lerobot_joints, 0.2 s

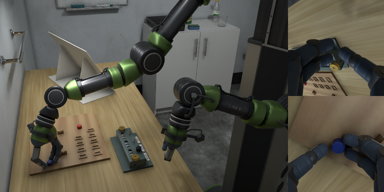R joints 16 34 47 27 -49 136, 703 -361 28, 0 0 -100, -96 -28 0, 22, tips 0 -20 145, 12 19 147, -12 19 147. L joints -36 3 107 -15 -94 -104, 420 -60 114, -15 -39 -91, 75 55 -36, 6, tips 0 12 145, 12 -11 146, -12 -11 147. Torso joints 669. Base. Camera 963 460 710, -57 -67 -47, -77 64 1
{"right_j1.pos": 16.1, "right_j2.pos": 34.2, "right_j3.pos": 47.0, "right_j4.pos": 27.2, "right_j5.pos": -49.1, "right_j6.pos": 135.5, "right_grip.pos": 17, "right_thumb_x.pos": 0.0, "right_thumb_y.pos": -19.8, "right_thumb_z.pos": 145.0, "right_index_x.pos": 11.5, "right_index_y.pos": 19.0, "right_index_z.pos": 146.6, "right_middle_x.pos": -11.5, "right_middle_y.pos": 18.7, "right_middle_z.pos": 146.6, "left_j1.pos": -36.1, "left_j2.pos": 3.3, "left_j3.pos": 107.1, "left_j4.pos": -15.2, "left_j5.pos": -94.2, "left_j6.pos": -104.3, "left_grip.pos": 5, "left_thumb_x.pos": 0.0, "left_thumb_y.pos": 12.4, "left_thumb_z.pos": 145.3, "left_index_x.pos": 11.5, "left_index_y.pos": -10.9, "left_index_z.pos": 146.4, "left_middle_x.pos": -11.5, "left_middle_y.pos": -10.8, "left_middle_z.pos": 146.5, "t1.pos": 669.4, "forward.pos": 0.0, "left.pos": 0.0, "turn_left.pos": 0.0}

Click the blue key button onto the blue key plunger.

{"right_j1.pos": 16.1, "right_j2.pos": 34.3, "right_j3.pos": 46.4, "right_j4.pos": 27.4, "right_j5.pos": -48.5, "right_j6.pos": 135.2, "right_grip.pos": 16, "right_thumb_x.pos": 0.0, "right_thumb_y.pos": -18.3, "right_thumb_z.pos": 145.0, "right_index_x.pos": 11.5, "right_index_y.pos": 17.0, "right_index_z.pos": 146.6, "right_middle_x.pos": -11.5, "right_middle_y.pos": 16.8, "right_middle_z.pos": 146.6, "left_j1.pos": -36.1, "left_j2.pos": 3.3, "left_j3.pos": 107.1, "left_j4.pos": -15.1, "left_j5.pos": -94.2, "left_j6.pos": -104.3, "left_grip.pos": 5, "left_thumb_x.pos": 0.0, "left_thumb_y.pos": 12.6, "left_thumb_z.pos": 145.4, "left_index_x.pos": 11.5, "left_index_y.pos": -10.8, "left_index_z.pos": 145.7, "left_middle_x.pos": -11.5, "left_middle_y.pos": -10.2, "left_middle_z.pos": 145.8, "t1.pos": 669.4, "forward.pos": -0.1, "left.pos": -0.1, "turn_left.pos": 0.0}
